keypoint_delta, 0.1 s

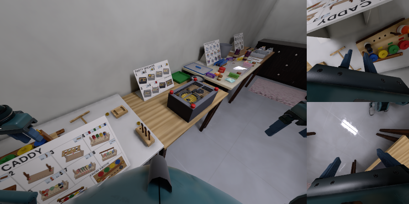R 474 323 193, 0 100 0, -100 0 4, 110. L -470 374 197, -1 100 0, -99 -1 -13, 34. Base. Camera 607, 0 67 74, 100 0 0

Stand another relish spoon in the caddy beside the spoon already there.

R500500500 L555495537506500484498499514 B500500500
